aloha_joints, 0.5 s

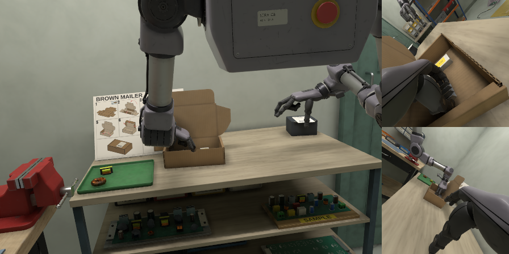R joints 11 23 106 83 -89 -60, 459 -191 998, 6 41 -91, 14 90 41, 96, tips 15 -12 123, 26 106 124, 5 106 126, -11 40 66, -27 38 60. L joints 19 10 82 47 -94 -88, 503 244 868, 12 0 -99, 0 100 0, 41, tips 15 -18 124, 23 -73 125, 5 -74 125, -12 -42 56, -28 -40 51. Torso joints 556. Base. Camera -587 179 1268, 97 2 -25, 0 -100 -8
[0.334, 0.181, 1.436, 0.822, -1.647, -1.542, 0.42, 0.015, -0.018, 0.124, 0.023, -0.073, 0.125, 0.005, -0.074, 0.125, -0.012, -0.042, 0.056, -0.028, -0.040, 0.051, 0.190, 0.402, 1.846, 1.444, -1.561, -1.054, 1.00, 0.015, -0.012, 0.123, 0.026, 0.106, 0.124, 0.005, 0.106, 0.126, -0.011, 0.040, 0.066, -0.027, 0.038, 0.060, 0.556, 0.000, 0.000, 0.000]

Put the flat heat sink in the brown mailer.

[0.332, 0.179, 1.436, 0.819, -1.646, -1.542, 0.57, 0.015, -0.012, 0.124, 0.024, -0.085, 0.125, 0.005, -0.080, 0.125, -0.011, -0.040, 0.066, -0.027, -0.038, 0.058, 0.190, 0.403, 1.847, 1.445, -1.561, -1.054, 1.00, 0.016, -0.012, 0.123, 0.026, 0.106, 0.124, 0.005, 0.106, 0.126, -0.011, 0.040, 0.067, -0.027, 0.037, 0.060, 0.556, 0.000, 0.000, 0.000]
